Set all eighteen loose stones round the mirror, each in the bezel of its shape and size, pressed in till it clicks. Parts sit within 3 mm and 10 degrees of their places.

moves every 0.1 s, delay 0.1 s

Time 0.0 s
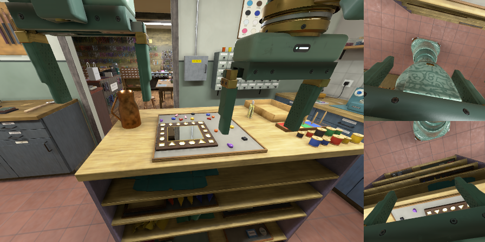C527 R532527294500600501400500491110e597501283 L471515294501600500600499508110e412489265 E495526

hold
B501499503
B503498512
R500500500 L500500500 B506496524
B510494535
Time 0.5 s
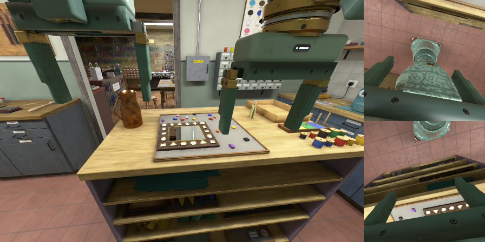C527 R532527294500600501400500491110e597501282 L471514294501600500600499508110e412489266 E495526

B513491546
B516490556
B519489565
B521488571
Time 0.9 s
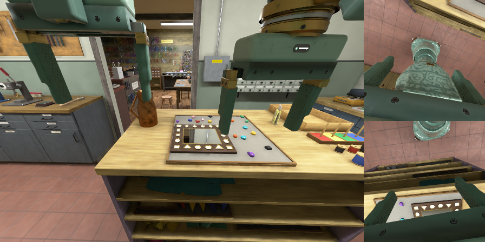C527 R532527294500600501400500491110e598501280 L471515294501600500600499508110e412489266 E495526

B522487576
B522486579
B523486580
B523486580
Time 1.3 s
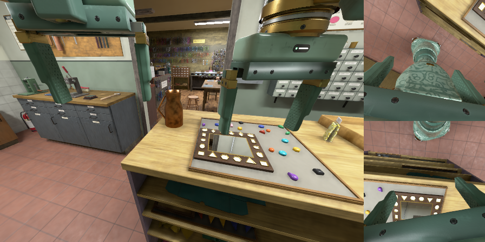C527 R532527294500600500400500491110e598501279 L471515294501600499600499508110e412489266 E495526

B522487578
B521488573
B519489566
B517490558
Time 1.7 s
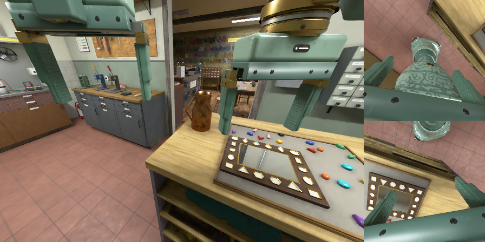C527 R532527294500600500400500491110e598501279 L471515294501600499600499508110e412489266 E495526

B514491549
B511493539
B507495528
B504497516
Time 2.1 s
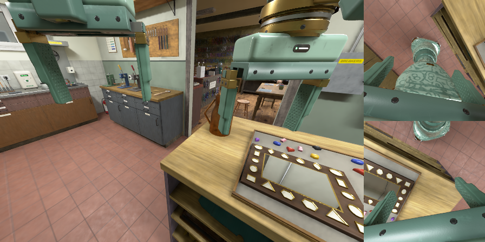C527 R532527294500600500400500491110e598501281 L471515294501600499600499508110e412489265 E495526

hold
hold
hold
hold
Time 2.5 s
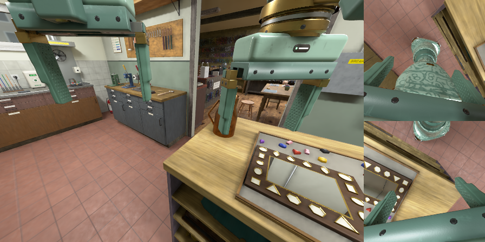C527 R532527294500600501400500491110e597501283 L471515294501600500600499508110e412489265 E495526

hold
E494500
E474502
E444505
E410508
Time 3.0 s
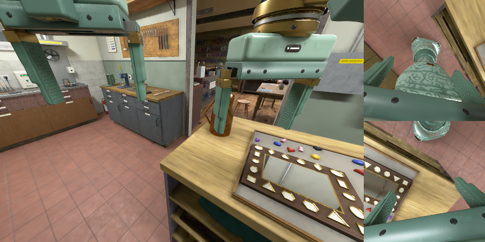C527 R529527296500600501401500486110e594501288 L467514293501600500599499513110e410489261 E492527

E380510
E361511
E354512
E360512
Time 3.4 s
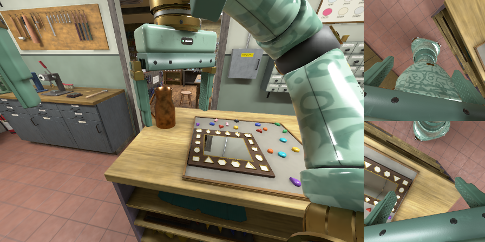C530 R493526302499600500419500441110e554500325 L440514270501600500581499559110e405488215 E464529

E380510
E410507
E447504
hold
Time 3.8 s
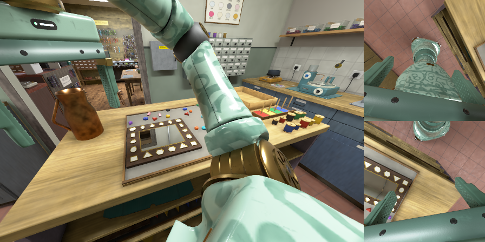C532 R458525290499600500457500410110e501499340 L427513237501600500544499590110e422487172 E436531

hold
hold
hold
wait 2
R499506505500504500460
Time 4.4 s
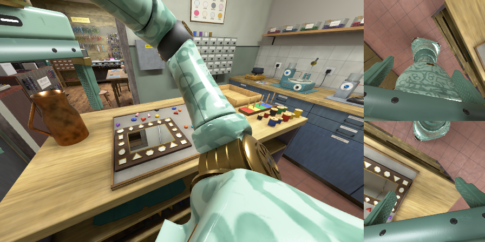C532 R455525288499600500462500408110e495499340 L427513234501600500539499592110e425487167 E432532

R498512513500509500460
R495517526500517500460
R493519538500526500463
R491523548500533500500
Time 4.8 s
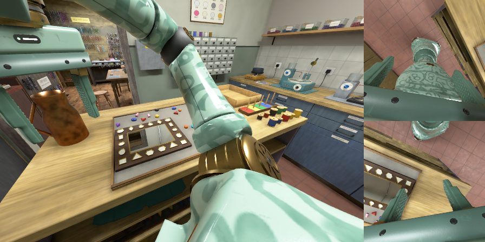C532 R454529293499600500450500413058e497503344 L427513234501600500539499592110e425487168 E432532

R490526554501538500500
R489528558501541500500
R488528558501541500500
R488528559501541501500
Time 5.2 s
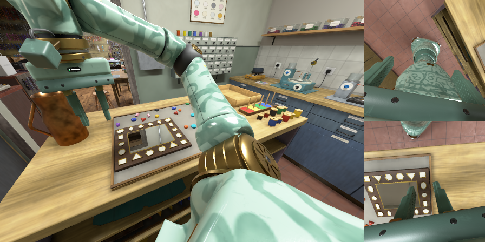C532 R449540315500600500413500451034e505512352 L427513234501600500539499592110e425487167 E432532

R488528559501541501500
R489528558501541500500
R488528558501541500500
R488528559501541500500
